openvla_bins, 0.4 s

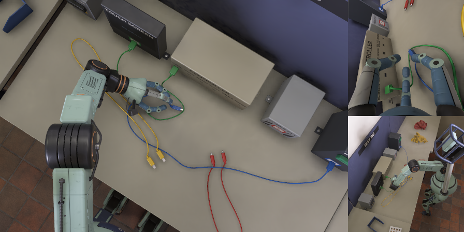R -28 -51 1145, 85 30 43, -45 -2 90, 28, tips 0 -22 147, 19 11 147, -19 11 146. Base. Camera 1184, 0 -11 -99

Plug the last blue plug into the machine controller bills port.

150 142 147 128 124 110 50 128 128 128 128 128 128 128 128 128 128 128 128
